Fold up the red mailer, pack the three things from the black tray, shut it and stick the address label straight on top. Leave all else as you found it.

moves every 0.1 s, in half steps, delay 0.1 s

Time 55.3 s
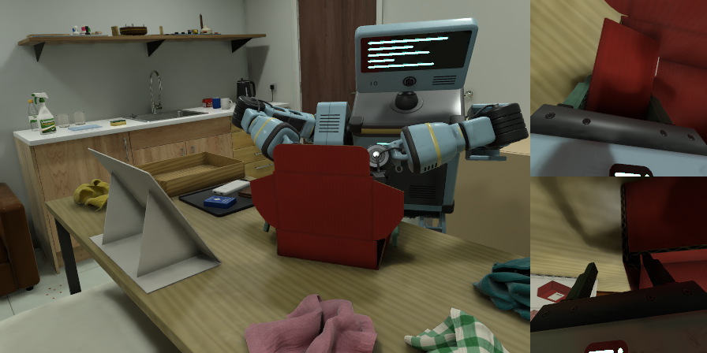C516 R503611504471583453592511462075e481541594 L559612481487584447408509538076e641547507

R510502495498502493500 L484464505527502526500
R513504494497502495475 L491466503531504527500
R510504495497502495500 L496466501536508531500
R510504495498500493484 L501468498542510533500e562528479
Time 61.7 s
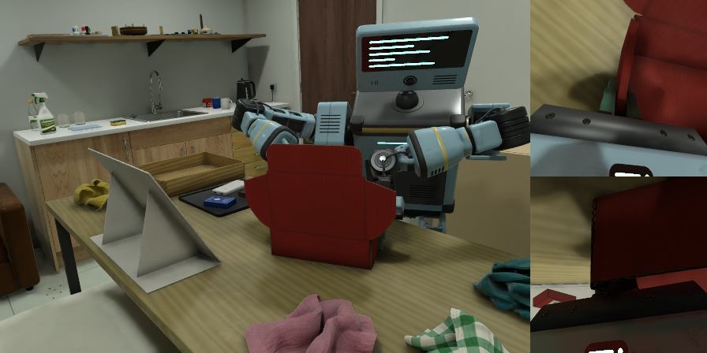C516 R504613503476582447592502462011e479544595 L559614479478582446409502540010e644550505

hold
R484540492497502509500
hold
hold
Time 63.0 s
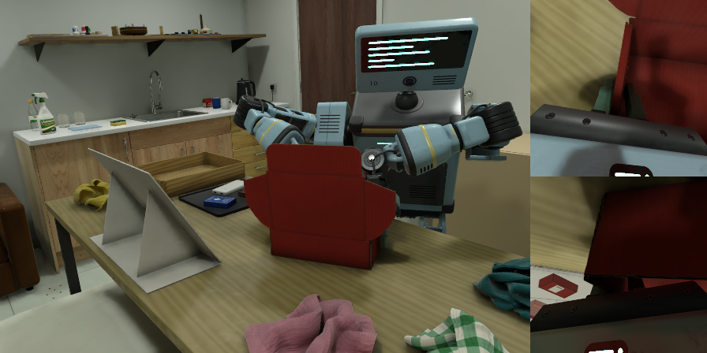C516 R503612504460579454590523462023e484540588 L559613478493579439411523540022e637547509

R486528497500502513494 L507530492492498491495
R484536497499502508500 L506538489
R482544496500502506500 L506546487496498494500
R482546496
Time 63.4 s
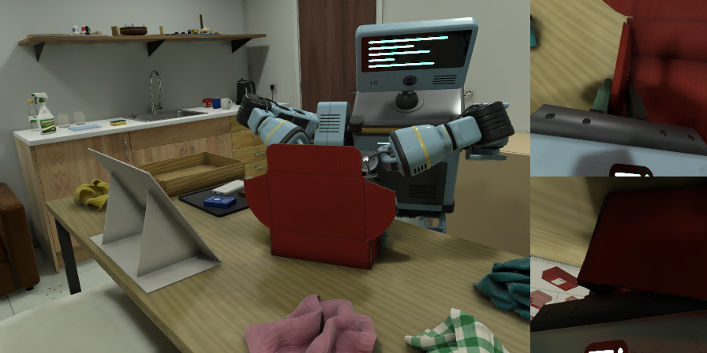C516 R503612504455577454588529463026e485540586 L560613478496577436413529539024e635547510

L506546487496498494500
hold
hold
hold
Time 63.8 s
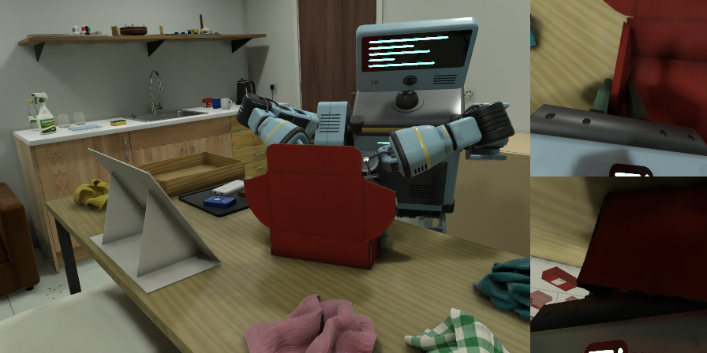C516 R503612504455576453588529463025e485540586 L560613478496576436412528539024e635548510

R482546496502502507510 L506546487496498494510
R482546496502502507507 L506546487496498494508
hold
hold
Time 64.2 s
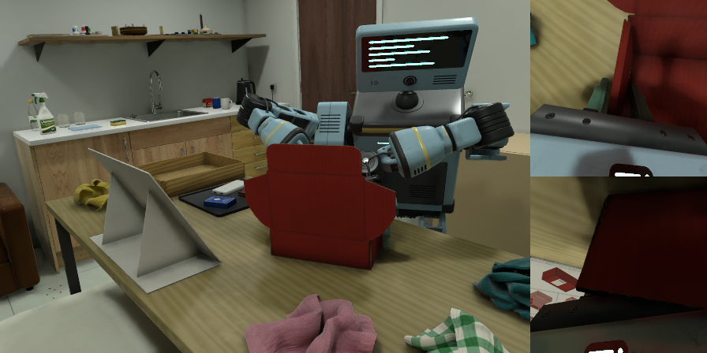C516 R503613504455577455588530463033e485540585 L560614478498577436413530539033e634548510

hold
hold
hold
hold
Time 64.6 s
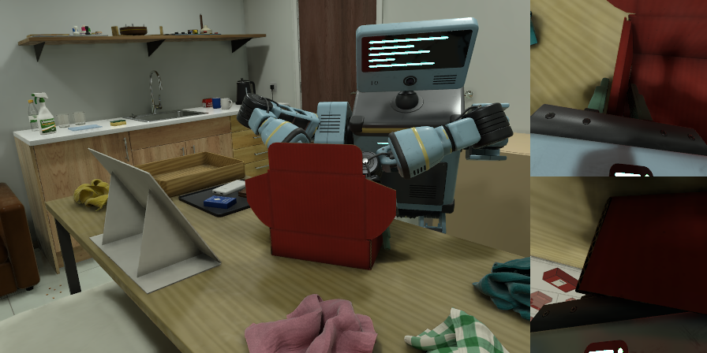C516 R502614504454577456588531463032e486540585 L560614478499577437413531539032e634548510

hold
R494522494494502498518 L497522491498500506518e507498498
R499504496493504489500 L493504496504500512500
R505474497494504481500 L494472500509498518500
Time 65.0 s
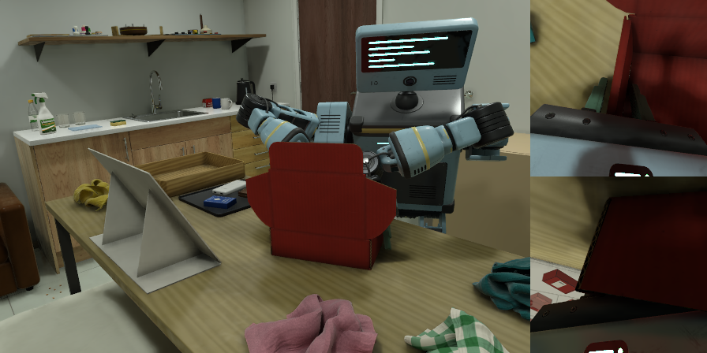C516 R503614504456579457588528463042e486540585 L560614479498579439412528539044e634548510

R506440502495504477500e481488542 L498438506516498520500
R509416510495502484500 L504408514526502522500
R507412517498502493500 L511398516535504522500
R502412532499506496500 L530400504545506524500
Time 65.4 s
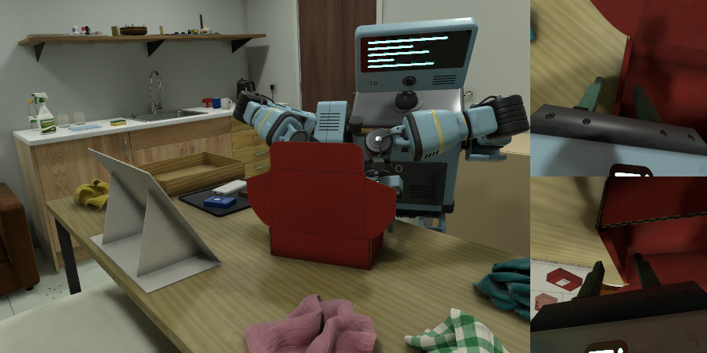C516 R504600506466583456590516460050e483537593 L560600480486587452410509542050e643543508

R497418554501514492500 L554408491553508524485e596496478
R487450582501532485500 L580428474556508527500e608516475
R477484604503548478500 L597450463558508528500e609536478
R472506613505554474500 L596468461553508524500e588546483
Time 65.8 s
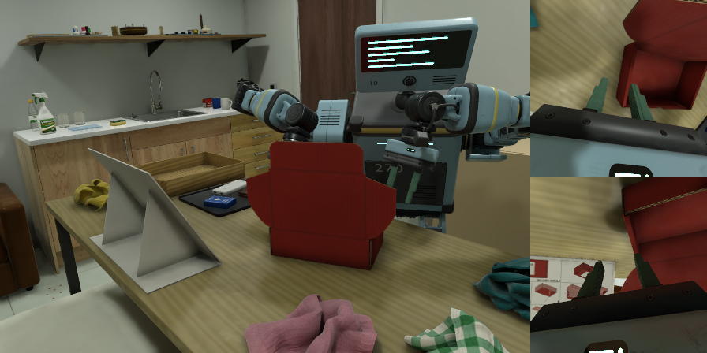C516 R502586523466587463581507441050e479533609 L577581476465594495414470542035e668544501

R472514613503556472500e471544581 L584476465545506522500e562538491
R472518613503556472500e474556584 L559484476533504515500
R472518613505556474500e478564585 L534490486518502508500
R472516613505556474500 L515494494508502503500
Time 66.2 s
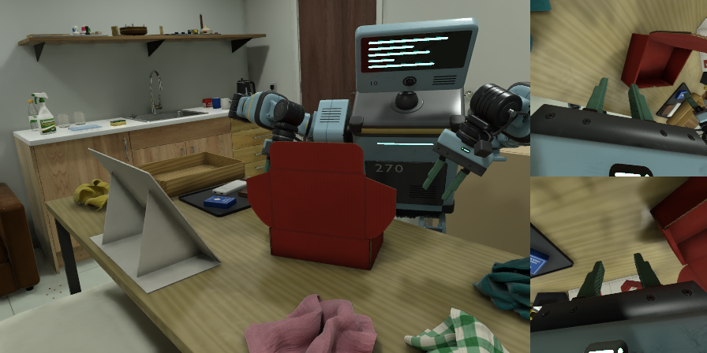C516 R497588544471593476555495417050e475540623 L589577470454587518420451536035e677549500

R472516613505556472500
R474516616505556472500
R474514609505554474540
R479512586503544480540
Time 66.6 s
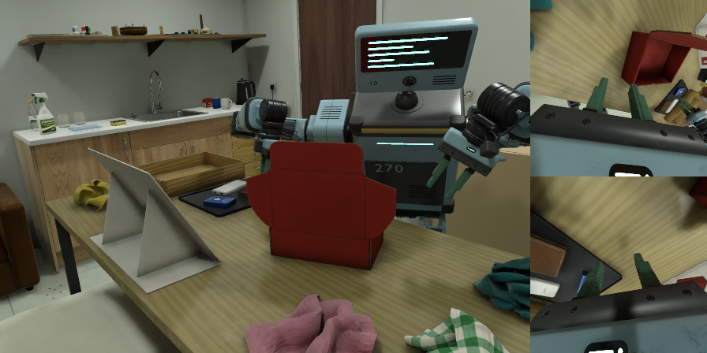C516 R490591571485598488511489401054e474564646 L591576470454587520421450535035e678550500

R485510563503532484540
R487508551504526489540
R488508549504524489500e515540530
R487508552502526488500e521524543
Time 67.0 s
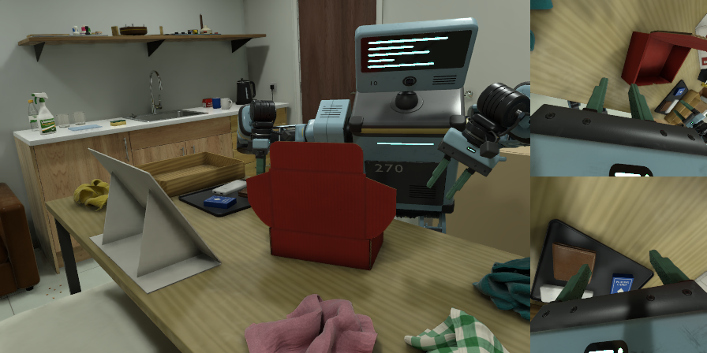C516 R487593582492599491491490401104e476575652 L591576470454587520421450535035e678550500

R485508558503528486500e527512558
R483506562503530486500e531506563
R483508564503532486500e535506565
R483508570501534484500e543508567
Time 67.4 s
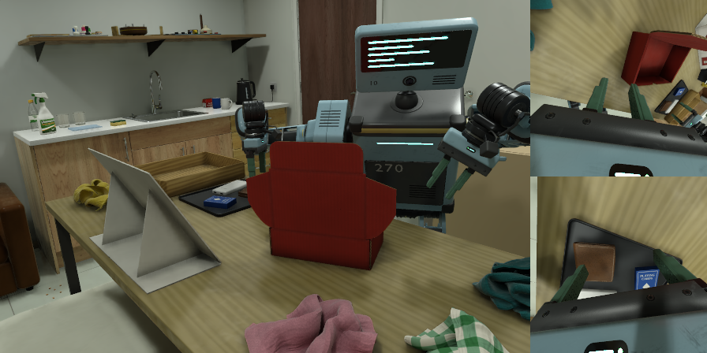C516 R484594595500600493469493405108e482579664 L591576470454587520421450535035e678550500

R481508576502538482500e550508572
R483508564503532484500e543496559
R490506543501520490500e531488538
R495502520501510496500e516488520
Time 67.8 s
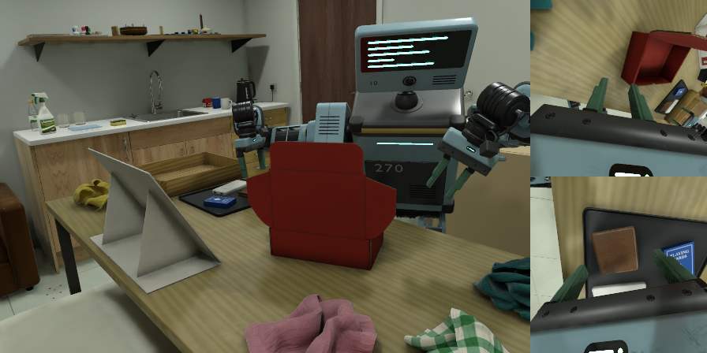C516 R481596609511599492447499415108e492579678 L590576470454587520421450535035e678550500

R498502506
hold
hold
R500512500
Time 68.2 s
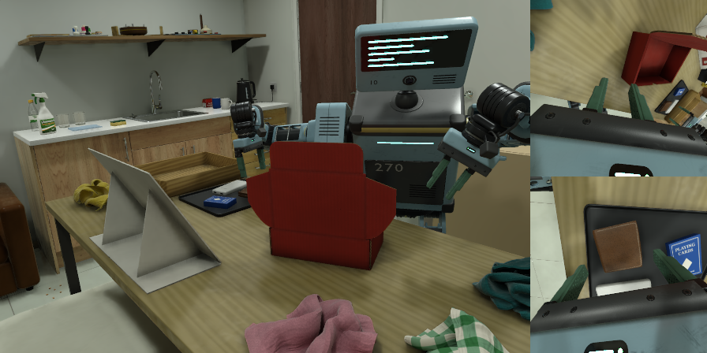C516 R480596611511599492445500417108e494578681 L590576470454587520421450535035e678550500

R499526502
R499548504e520492523
R499564502500502500500e525474532
R502566501e521482524 Le500504500
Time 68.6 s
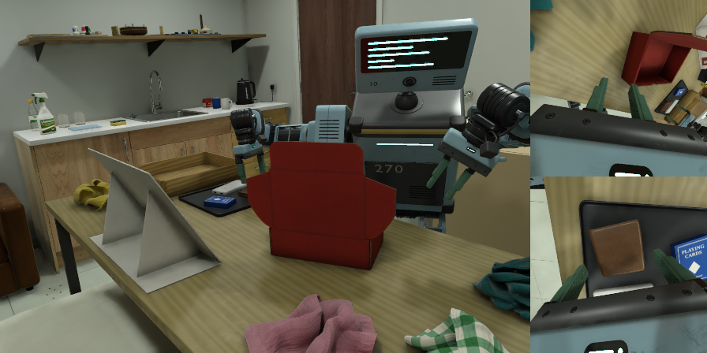C516 R480606611511599493444500417108e497576685 L591577470455587520421450535035e677551500

R503558497498502499493
R505546497
R504528499
R503512499500500500493
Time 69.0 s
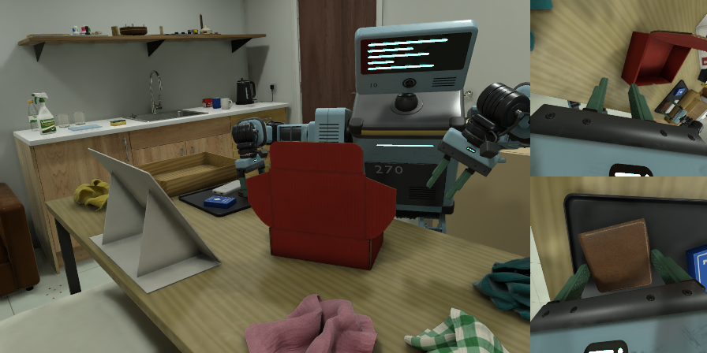C516 R481615611512599492444500417101e500576687 L590576470454587520421450535035e677551500

hold
R500500500500500500493
hold
hold
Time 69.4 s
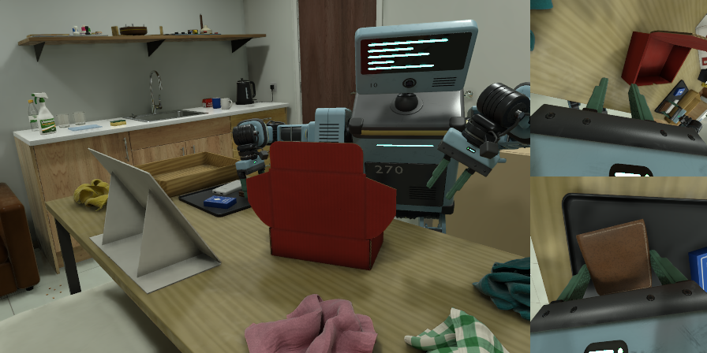C516 R481616611512599492444500417094e500576687 L591576470454587520421450535035e677551500

hold
R500500500500500500493
R498498499500500500504
R498486499
R500470500
R500444500
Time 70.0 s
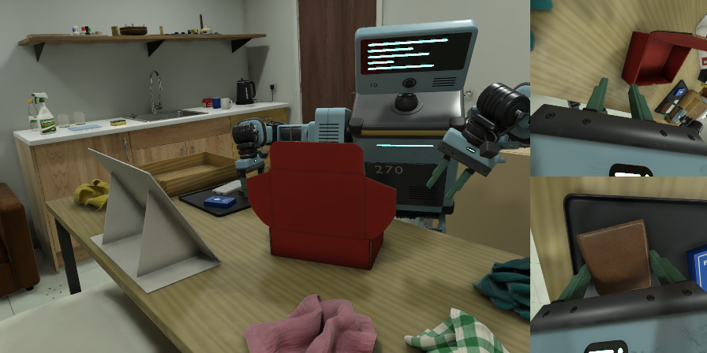C516 R481614611512599492444500417093e500576687 L590576470454587520421450535035e677551500

R498424499
R500432500
R500454500e487488489
R500478500
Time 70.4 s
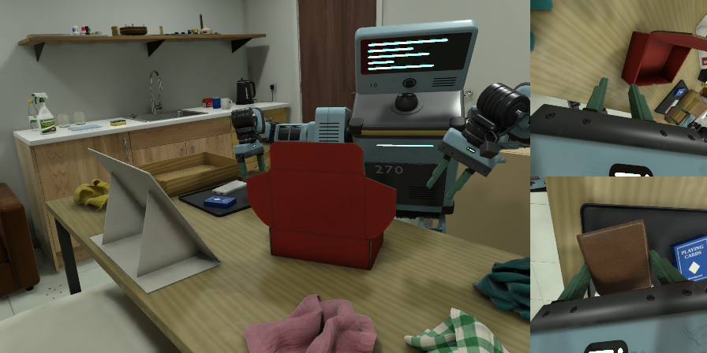C516 R481600611512599492444500417093e497576684 L591576470454587520421450535035e677551500

R500492500
hold
hold
R500484500e498486499 Le500502500
R502464494e492474493
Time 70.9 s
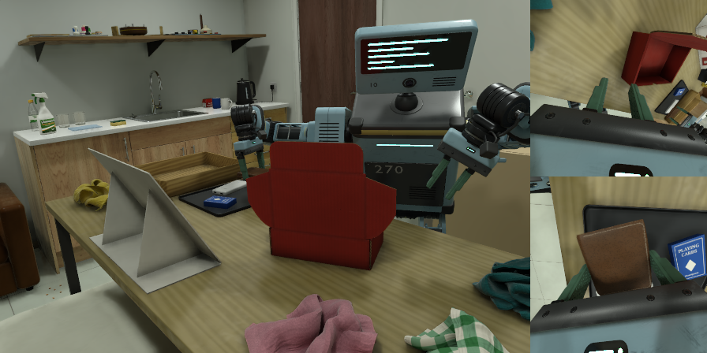C516 R481598611512599492444500417093e496574683 L590576470454587520421450535035e677550500

R512448470e470472469
R524444441502498501500e448478442
R536462413502496501500e435480417
R544486395500496500500e436484402
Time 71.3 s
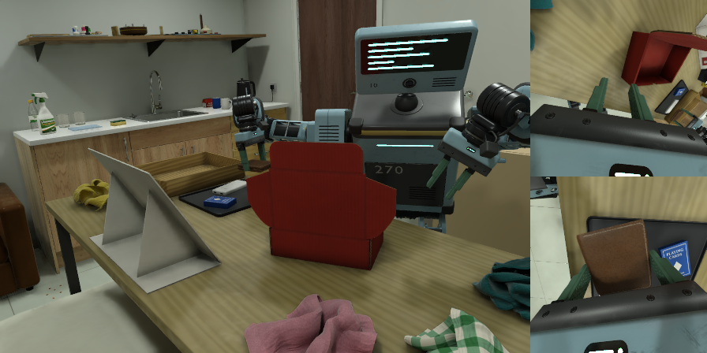C516 R485588602511599493444500417093e486568672 L591576470454587520421450535035e677551500

R549498388500494500500
R549500388500494500500
R549500388500494500500
R549500388498494499500
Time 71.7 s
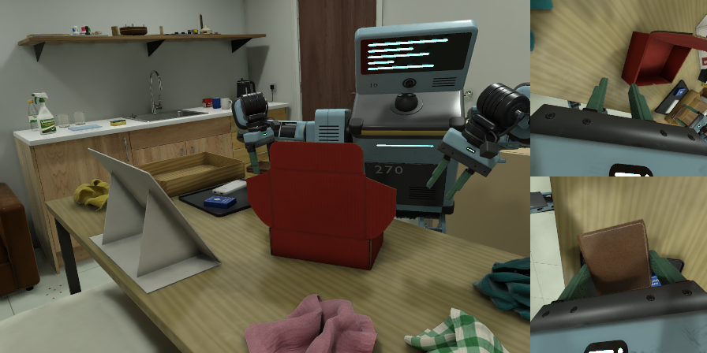C516 R493587581512599493448501415093e476565654 L590576470454587520421450535035e677551500

R549500388497494501500e482478380
R546500389497494501500e492474379
R546500389500494500500e502472382
R547502387500494500500e511468386
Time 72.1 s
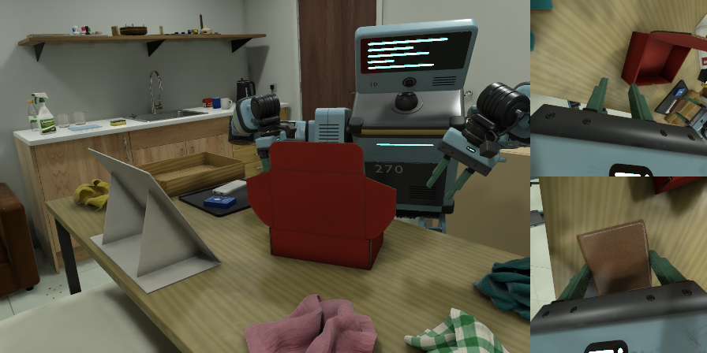C516 R504587556512599494452500413093e471561627 L590576470454587520421450535035e677550500

R547500387497494501500e522468385
R547498387497494501500e530476388
R545498386497494501500e538480388
R545500386497494501500e545486393
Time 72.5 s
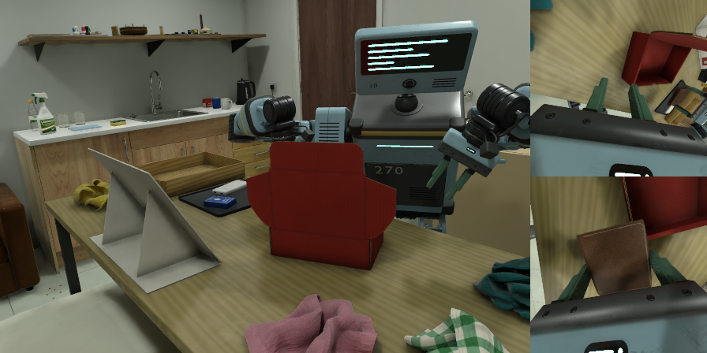C516 R514587532512599495456501410093e475555602 L591576470454587520421450535035e677551500

R545500386e551492399
R544506388498496499500
R538532401
R528564423
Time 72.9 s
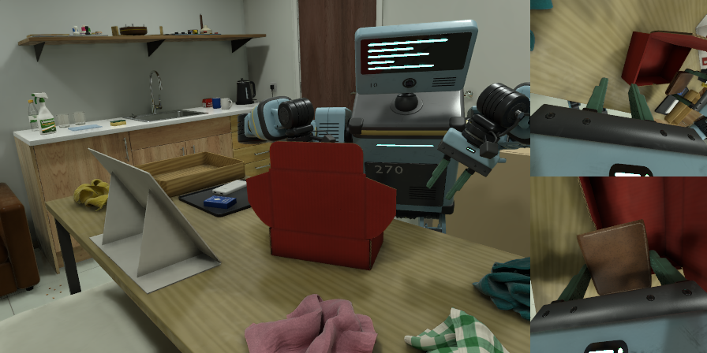C516 R524587507513599495459501409093e486552579 L591577470454587520421450535035e677551500

R513594456e517542470
R501608484e497538495
R494592498e492524504
R496560501e494516504
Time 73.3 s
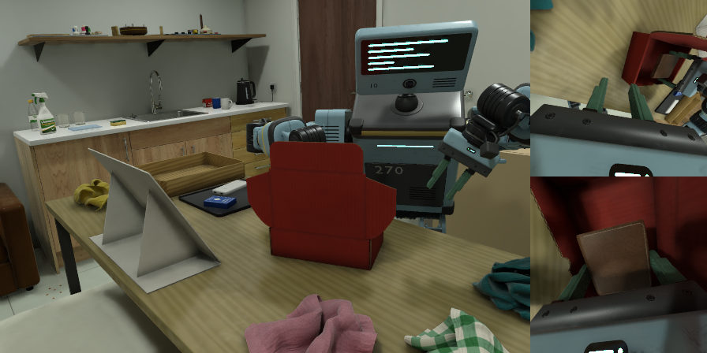C516 R528608496513599495459500409093e491559571 L590576470454587520421450535035e677551500

R499544502e498516499
R497530501500500500513e498514499
R498516499
hold
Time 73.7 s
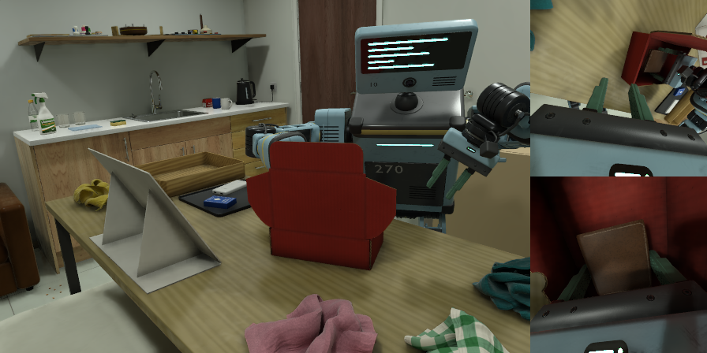C516 R528616496513599494459500409093e490561571 L591576470454587520421450535035e677551500

R500498500
hold
hold
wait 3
R500498500
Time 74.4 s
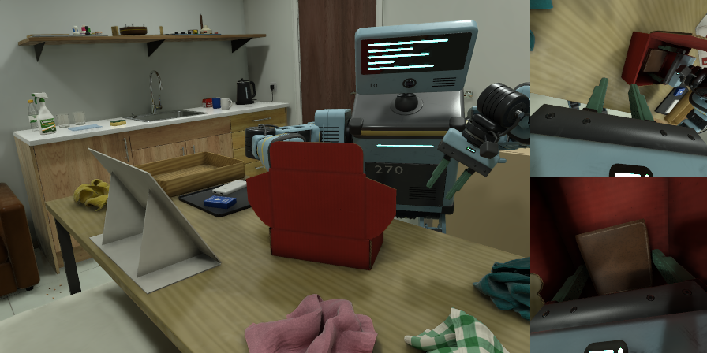C516 R528617496513599494459500409106e490562571 L591576470454587520421450535035e677551500

hold
hold
hold
R502484501500506500500
R502462501500512500500
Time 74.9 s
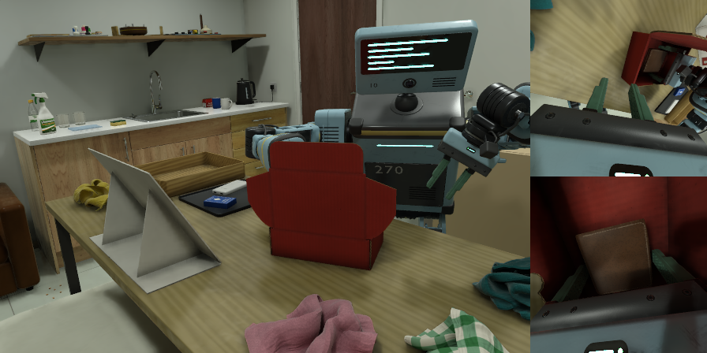C516 R528616496513599494459500409106e490561571 L591576470454587520421450535035e677551500

R500428500500518500500e501468504
R496404501500526500500e502458507
R482396511500532500500e497452516
R460400525500534500500e485454533
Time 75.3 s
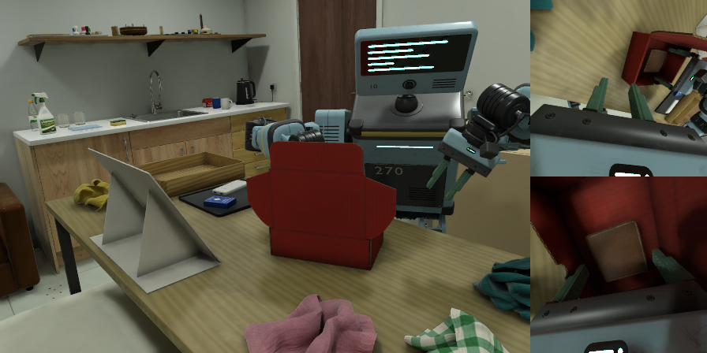C516 R528603497512599493447500415106e490555572 L591577470454587520421450535035e677551500

R430438544502532501500e467474554
R408470553500532500500e455492569
R397490560500534500500e450508578
R399496563500532500500e455510582
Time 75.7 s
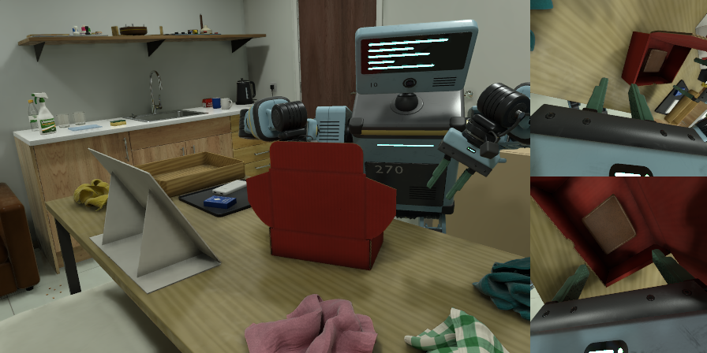C516 R514588505510599490428500431106e484549583 L591577470454587520421450535035e677551500

R400496563500532500500e462508580
R402502570502534501500e466516581
R414500581500534500500e469514591
R430506595500532500500e474518597
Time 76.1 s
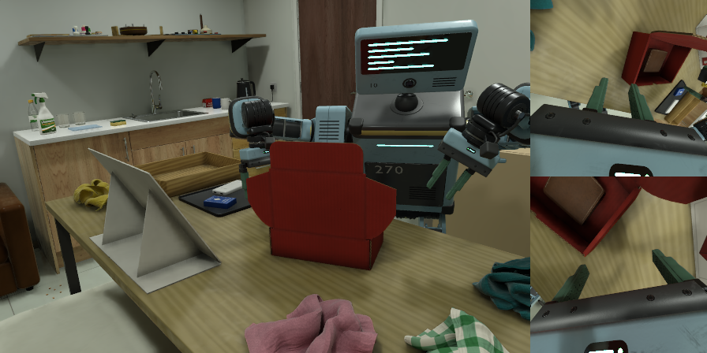C516 R492587519507599487413500451106e476552600 L591576470454587520421450535035e677551500

R448506605502532501500e479524605
R462508612502532501500e486528609
R468510614500532500500e494530610
R470510614501532498500e501536608
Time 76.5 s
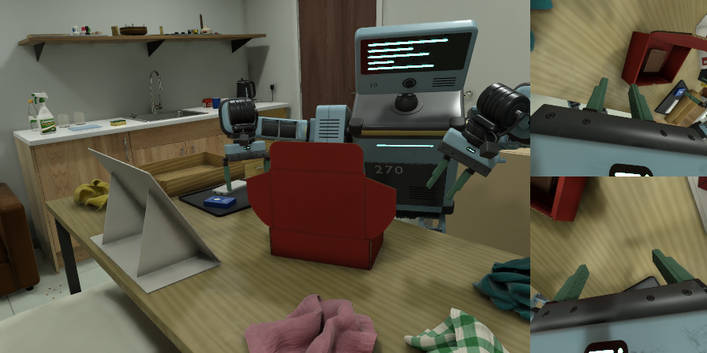C516 R480588542503599486404499474106e471557623 L591576470454587520421450535035e677551500

R470510614503534499500
R470512614502534501500
R470510614500532500500
R469510616501532498500
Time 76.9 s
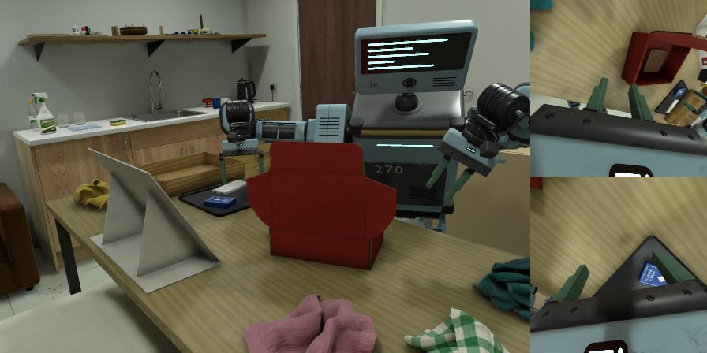C516 R474591567500599486400499499106e474565646 L591576470454587520421450535035e677551500

R469510616503532499500e540542594
R470510614502532501481e546538587
R470510614502532501500e555522593
R467512616501534498500e565496596
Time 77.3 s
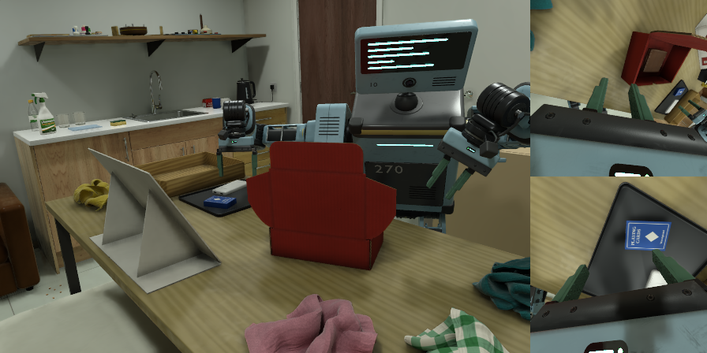C516 R467593595496599486403500526093e486576672 L591576470454587520421450535035e677551500

R467510617501534498500e572482594
R470508614500532500500e574480580 Le498496499
R472508602501530503500e566488562
R475508587502526501500
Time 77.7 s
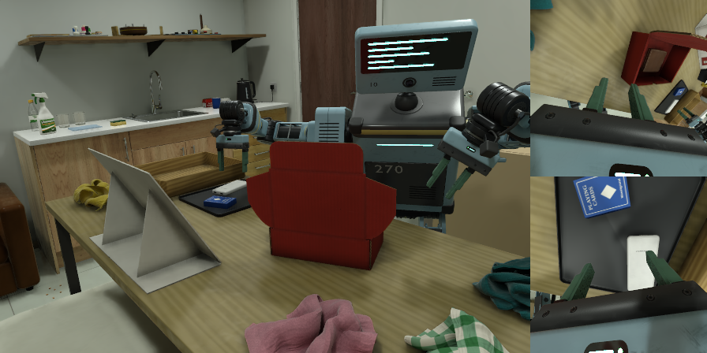C516 R461595617494599487411501546087e498573686 L591576470454587520421450535035e677550500

R481506561500518500500
R489504539500510500500
R496502518
hold
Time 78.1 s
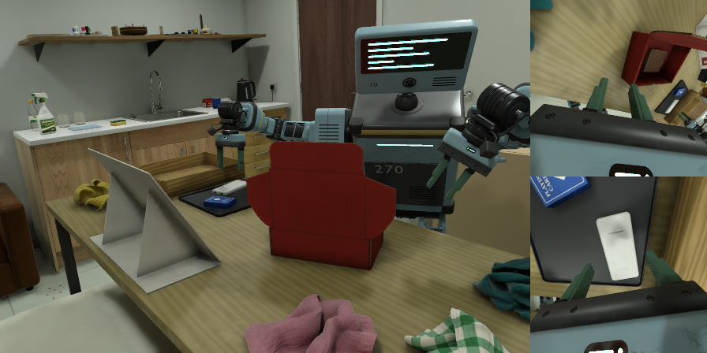C516 R457596632492599488419500558087e507574692 L591576470454587520421450535035e677551500

hold
R501512498
R501526496
R502548494
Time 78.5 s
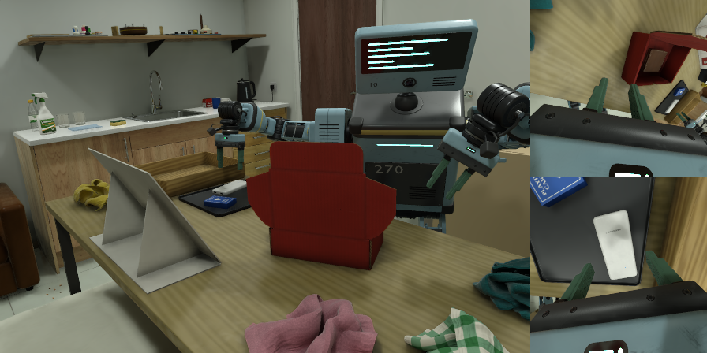C516 R457597632492599489419500558087e507574693 L591576470454587520421450535035e677551500

R503564492
R501568492
R498562493500502500493
R497544495
